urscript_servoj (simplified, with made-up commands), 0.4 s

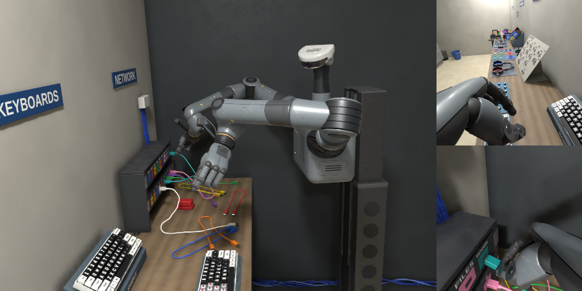R joints 103 75 -104 98 -117 86 -27, 622 -338 200, 54 -6 -84, -11 -99 0, 0, tips 25 37 124, 24 54 124, 6 44 75, -13 40 67. L joints 129 102 -117 121 -115 94 -37, 506 380 292, 54 6 -84, 10 -100 0, 9, tips 25 -28 124, 25 -64 125, 6 -43 75, -13 -40 67. Torso joints 605. Base. Camera 449 1425 674, -1 -97 -25, -100 2 -5
right: servoj([1.8055, 1.3038, -1.8213, 1.7038, -2.0474, 1.4964, -0.4788])
right: rq_move(255)
right: set_thumb([0.025, 0.037, 0.124])
right: set_index([0.024, 0.054, 0.124])
right: set_middle([0.006, 0.044, 0.075])
right: set_ring([-0.013, 0.040, 0.067])
left: servoj([2.2555, 1.7868, -2.0344, 2.1158, -2.0051, 1.6442, -0.6529])
left: rq_move(231)
left: set_thumb([0.025, -0.028, 0.124])
left: set_index([0.025, -0.064, 0.125])
left: set_middle([0.006, -0.043, 0.075])
left: set_ring([-0.013, -0.040, 0.067])
set_torso([0.605])
set_base([0.000, 0.000, 0.0000])

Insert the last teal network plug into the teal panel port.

right: servoj([1.8004, 1.2978, -1.8212, 1.6883, -2.0485, 1.4875, -0.4870])
right: set_thumb([0.025, 0.055, 0.117])
right: set_index([0.023, 0.038, 0.116])
right: set_ring([-0.013, 0.041, 0.067])
left: servoj([2.2531, 1.7830, -2.0337, 2.1116, -2.0042, 1.6422, -0.6531])
left: rq_move(232)
left: set_thumb([0.025, -0.029, 0.125])
left: set_index([0.025, -0.065, 0.124])
set_base([0.000, 0.000, 0.0003])
